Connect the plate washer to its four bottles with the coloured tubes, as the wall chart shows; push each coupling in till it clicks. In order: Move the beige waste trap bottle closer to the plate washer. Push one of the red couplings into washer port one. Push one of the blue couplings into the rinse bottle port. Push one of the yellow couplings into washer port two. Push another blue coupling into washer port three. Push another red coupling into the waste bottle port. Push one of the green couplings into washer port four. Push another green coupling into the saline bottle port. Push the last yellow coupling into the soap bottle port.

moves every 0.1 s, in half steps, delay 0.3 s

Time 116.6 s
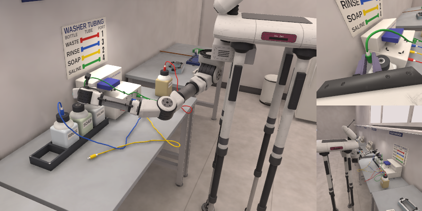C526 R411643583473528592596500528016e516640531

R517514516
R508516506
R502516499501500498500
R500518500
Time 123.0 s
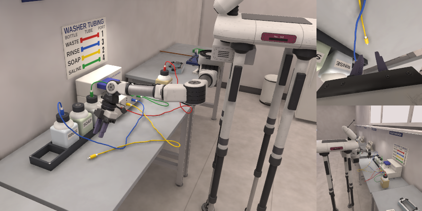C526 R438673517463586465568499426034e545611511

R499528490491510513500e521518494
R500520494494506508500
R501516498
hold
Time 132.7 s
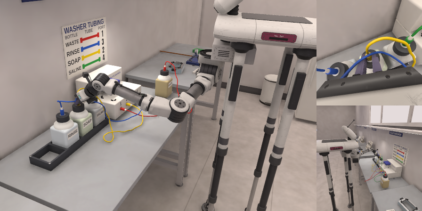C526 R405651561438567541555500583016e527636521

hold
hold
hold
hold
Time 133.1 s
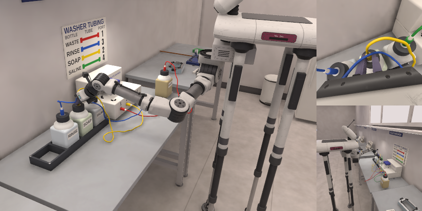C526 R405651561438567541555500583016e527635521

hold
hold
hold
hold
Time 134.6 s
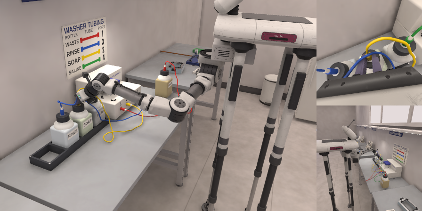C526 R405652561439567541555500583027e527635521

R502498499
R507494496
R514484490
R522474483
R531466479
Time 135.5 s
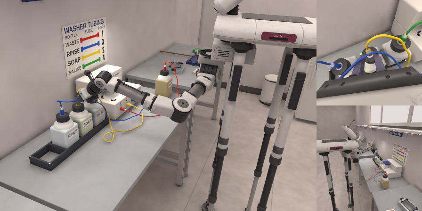C526 R411646557439567541555500583028e532633518

R535462476
R535460476
R533456478
R533454478
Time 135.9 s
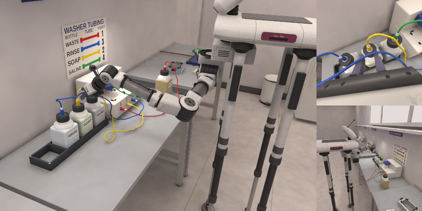C526 R418638552439568541555500583028e538630515

R531452479e520472488
R528458480
R519470486
R510484493
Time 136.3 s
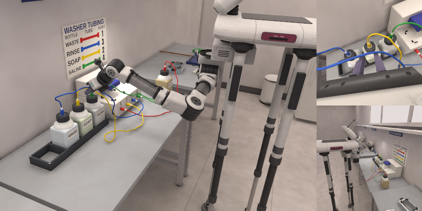C526 R425628547439568541555500583028e543626512

R503494497
hold
hold
hold
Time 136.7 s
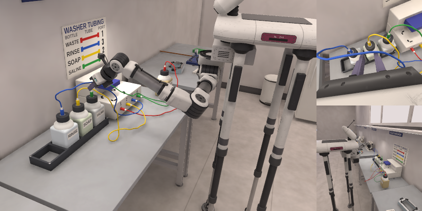C526 R429623545439568541555500583028e545624511

hold
R502502499497502497500
R505504496493502491500
R511508495487504483500
R514512492483506476500
R516514489479506470500
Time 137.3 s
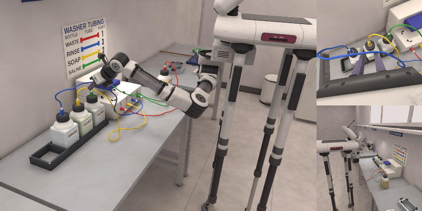C526 R429623545440569541556500583028e544622511

R518516489477506471500e476442511
R520514488477506471500
R522512488477506471500
R527510484475508472500
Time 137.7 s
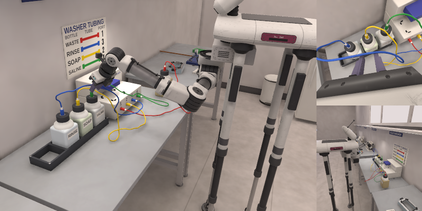C526 R432626543455583533559500581028e540612513

R538508479476512473500
R554504470478516475500
R565502465479518477500e522454498
R568500462477520477500e535440499
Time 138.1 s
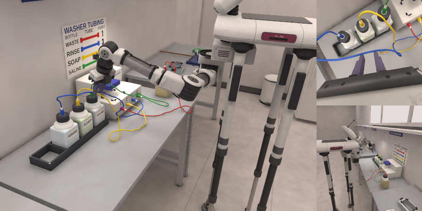C526 R439628539478596518565501576028e535603516

R565498465478520481500e531454498
R551500473486516485500e524476497
R532500481491510490500e514488498
R516500491
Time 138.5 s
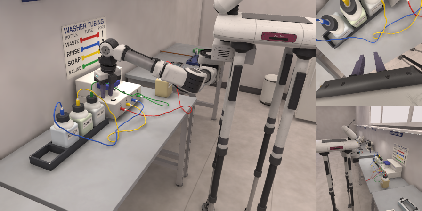C526 R451628533493600506574501568028e541594515

R504500499498500499500
R500500500
hold
hold
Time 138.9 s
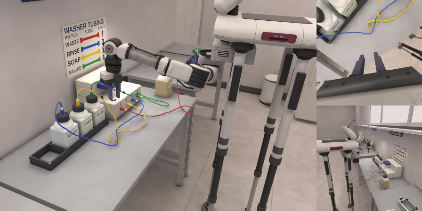C526 R457628530499600500578500563028e543593515

hold
hold
hold
hold
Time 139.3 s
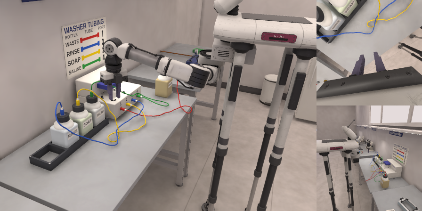C526 R457628530499600500578501563028e543592515

hold
hold
hold
hold
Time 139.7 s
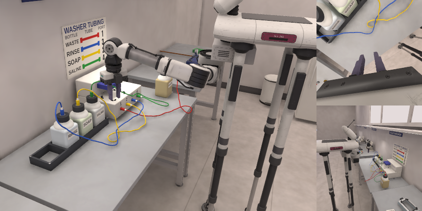C526 R457628530499600500578501563028e543592515

hold
hold
hold
hold
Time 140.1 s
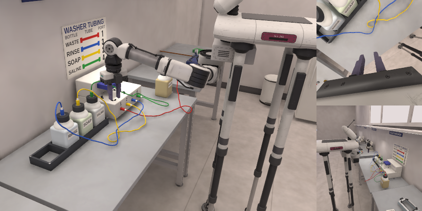C526 R457628530499600500578501563028e543592515

done
